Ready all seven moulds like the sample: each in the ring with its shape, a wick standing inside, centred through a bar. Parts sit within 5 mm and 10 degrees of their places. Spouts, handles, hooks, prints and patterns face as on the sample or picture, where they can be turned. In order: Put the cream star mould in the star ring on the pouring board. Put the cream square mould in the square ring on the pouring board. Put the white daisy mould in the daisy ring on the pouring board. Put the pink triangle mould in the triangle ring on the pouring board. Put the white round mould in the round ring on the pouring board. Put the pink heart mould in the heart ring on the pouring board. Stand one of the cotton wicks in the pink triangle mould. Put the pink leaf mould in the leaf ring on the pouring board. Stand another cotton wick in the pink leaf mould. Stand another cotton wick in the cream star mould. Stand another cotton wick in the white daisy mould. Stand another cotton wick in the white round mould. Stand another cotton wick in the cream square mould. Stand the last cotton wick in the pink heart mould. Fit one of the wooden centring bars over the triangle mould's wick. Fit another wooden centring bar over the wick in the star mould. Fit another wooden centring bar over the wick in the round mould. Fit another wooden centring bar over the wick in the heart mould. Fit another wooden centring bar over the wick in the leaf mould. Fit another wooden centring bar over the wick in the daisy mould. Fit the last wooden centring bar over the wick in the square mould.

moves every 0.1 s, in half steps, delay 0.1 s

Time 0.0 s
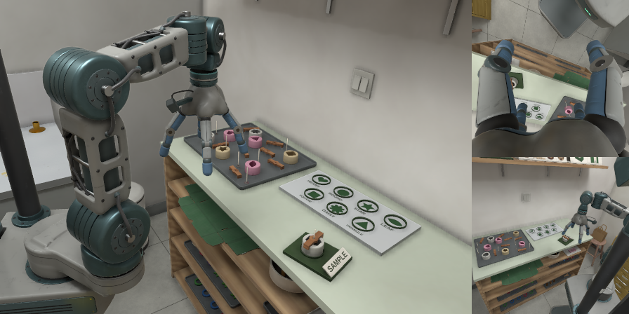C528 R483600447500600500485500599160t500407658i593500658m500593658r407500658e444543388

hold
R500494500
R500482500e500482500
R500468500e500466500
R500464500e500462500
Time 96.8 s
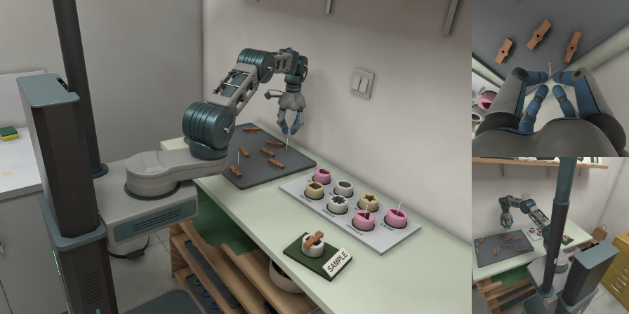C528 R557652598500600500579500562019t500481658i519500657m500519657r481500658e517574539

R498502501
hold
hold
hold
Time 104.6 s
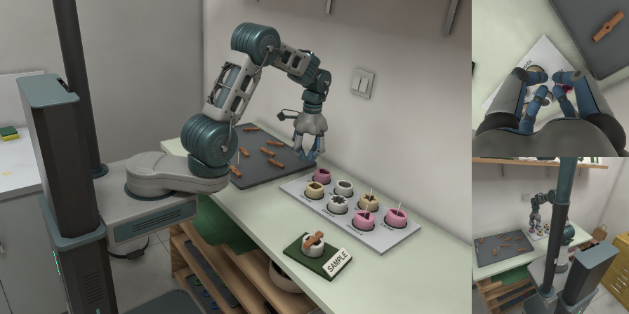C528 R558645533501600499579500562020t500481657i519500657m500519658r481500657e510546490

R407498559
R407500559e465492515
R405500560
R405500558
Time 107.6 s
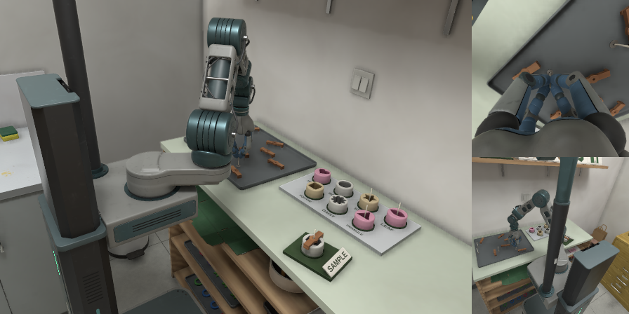C528 R507662565500600500579500562002t500490660i512500660m500511660r488500659e495547514

R499496498t500508496i490500495m500489495r509500496
R499482498t500509495i488500494m500488494r511500494
R502462499t500515492i479500488m500478488r518500490
R506438498i482500490m500479488r516500490
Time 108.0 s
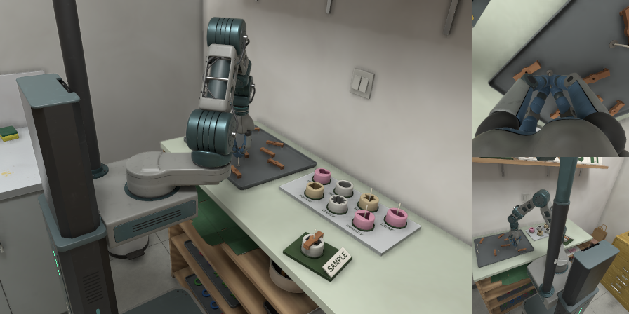C528 R507660565500600500579500562000t500492659i509500659m500509660r491500658e494546512

R512424490
R533432469
R558452449500500500500
R575476436
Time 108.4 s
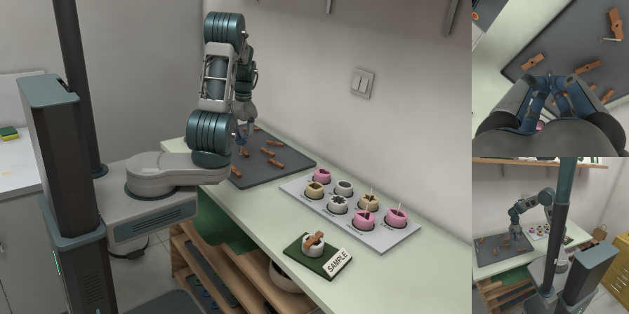C528 R513645559500600500578500562000t500493658i508500658m500509659r492500658e494541501

R579492430
R581500428e524504455
R582500427
R582500427
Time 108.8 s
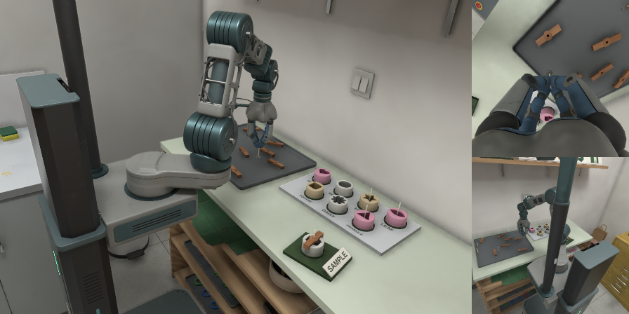C528 R531644544500600500578500562000t500493658i508500658m500509659r492500658e499542491

R581500430
R581500430
R582500427m499479487r515500492
R581500428
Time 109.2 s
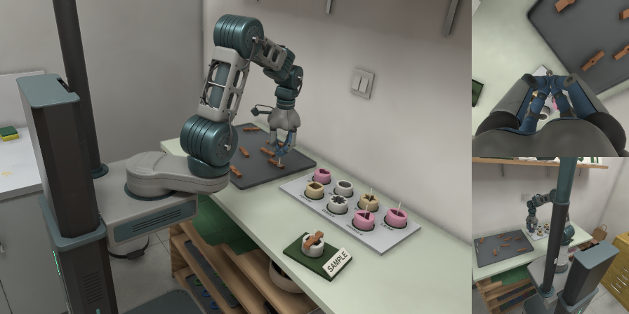C528 R548644529499600500579500562000t500493658i508500658m500509659r492500658e504543484

R581500430
R581500430
R581502428
R582502427
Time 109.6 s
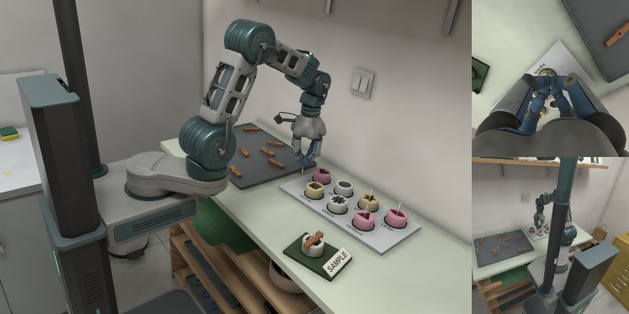C528 R563644516499600500578500562000t500492659i508500658m500509659r491500658e512545480

R581500430
R576504433e541526475
R566508442m499478487e537528478
R548514458
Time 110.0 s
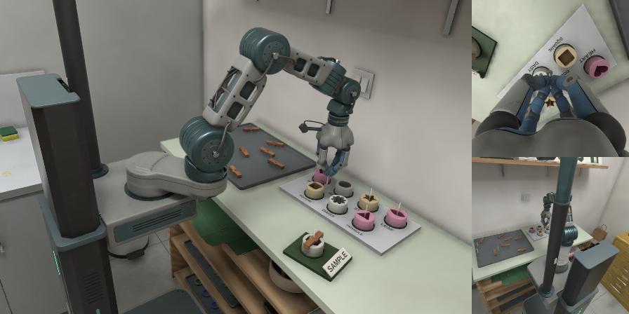C528 R581645500499600500579500562000t500492659i508500658m500509659r491500658e521550475

R528516475
R514510490
R505504494m499478487r514501492
Ri484501491m499478487r514501492
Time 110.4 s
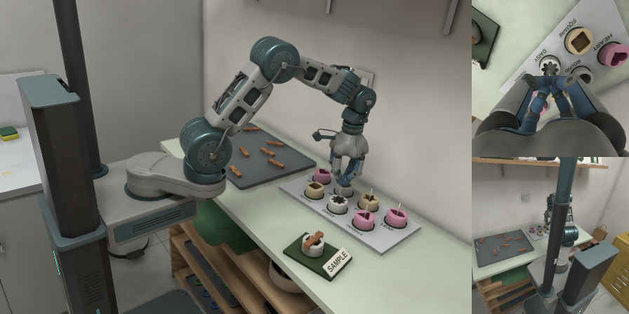C528 R585647496500600500579500562000t500492659i508500658m500509659r491500658e524553474

Ri484501491m499478487r514501492
Ri484501491m499478487r514501492
Ri484501491m498478487r514501492
R500502500i484501491m498478487r514501492
R501516502i484501491m498478487r514501492
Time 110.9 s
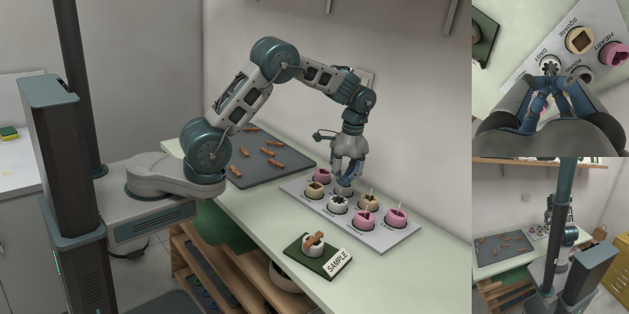C528 R585647496500600500579500562000t500492659i508500658m500509659r491500658e523553474

R499532504i484501490m498478486r514501492
R499544504i484501490m498478486r514501492
R501544502i484501490m498478486r514501492
R500536500t499513493i484501491m498478486r514501492
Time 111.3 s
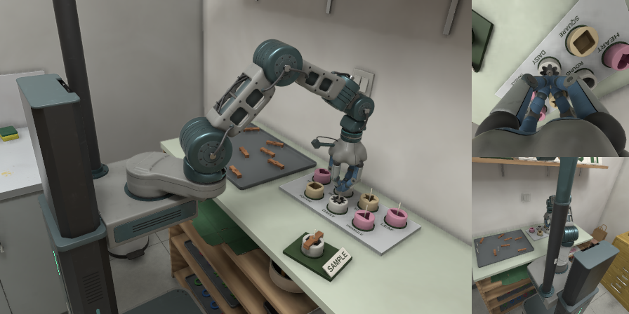C528 R585656497500600500579500562000t500492659i508500658m500508659r491500658e526555475

R500526500t500510494i488501493m499483490r510501494
Rt500503498i496500498m499494497r504500498
Rt500499500i501500500m500501500r499500500
Rt500497500i503500500m500503500r497500500
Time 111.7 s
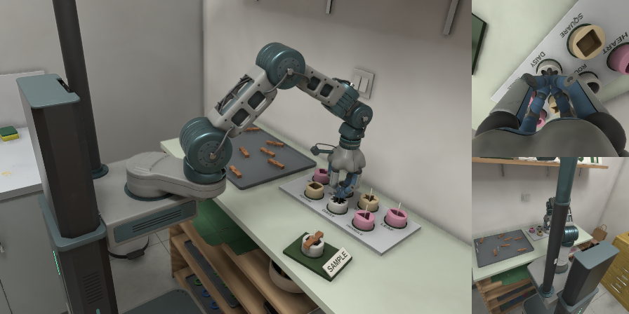C528 R585659497500600500579500562000t500491659i510500659m500510660r490500658e527556476

Rt500495500i505500500m500505500r495500500
Rt500489499i511500499m500511498r489500499
Rt500492499i508500499m500508498r493500499
Rt500496499i504500499m500504498
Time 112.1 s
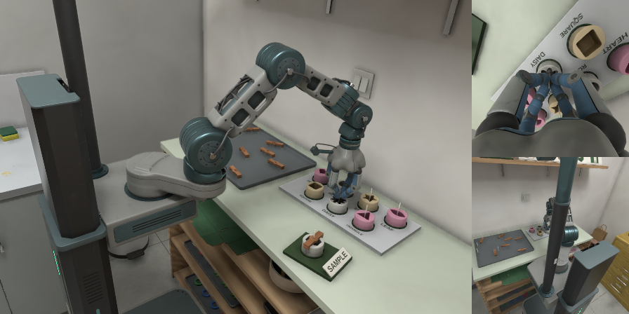C528 R585659497500600500579500562017t500482658i518500658m500518658r482500658e527556476

hold
Rm500499500
hold
Rr501500500
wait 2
R500478500
R497456503m500501500r499500500
R485440519
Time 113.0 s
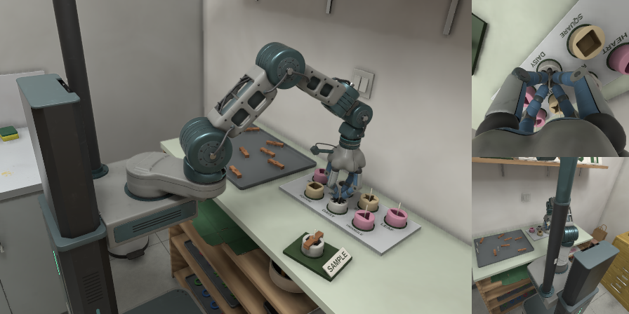C528 R585654497500600500579500562018t500481657i519500658m500518658r482500657e526554475

R468440539
R448458562
R433480577
R425494585
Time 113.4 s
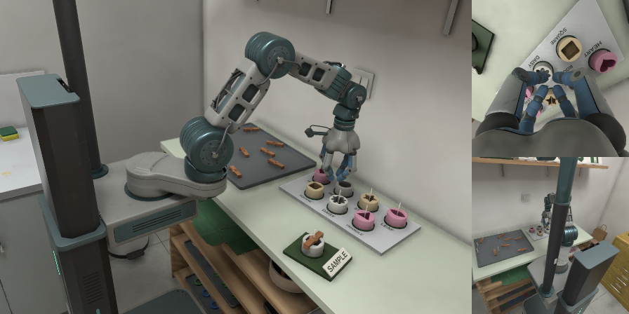C528 R575645509500600500579500562019t500481657i519500658m500519658r481500657e517548479

R423498586
R423500586e469490530
R425500585e474494531
R425500585e475494535
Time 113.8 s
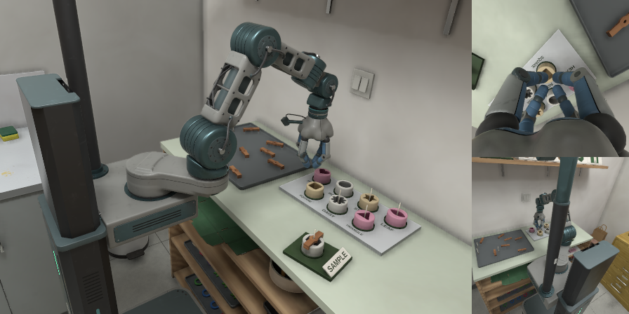C528 R561645524500600500579500562019t500481657i519500658m500519658r481500657e510546486

R426500587
R426500587
R425500585
R423500586
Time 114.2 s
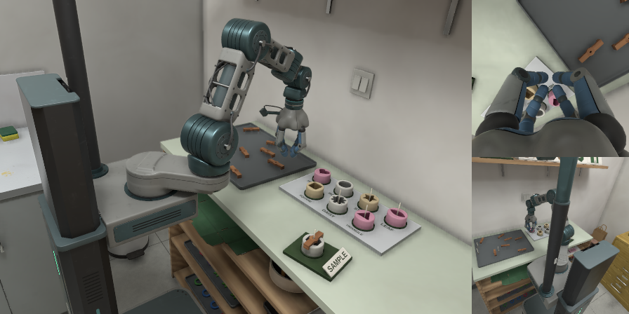C528 R543645545500600500579500562019t500481657i519500658m500519658r481500657e505545495

R425500585
R425500585
R425500585
R425500585
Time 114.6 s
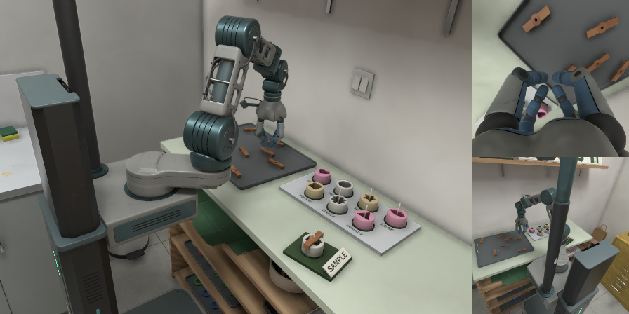C528 R529645561500600500579500562019t500481657i519500658m500519658r481500657e500545506

R425500585
R425500585
R425500585e476518559
R425500585e474520560
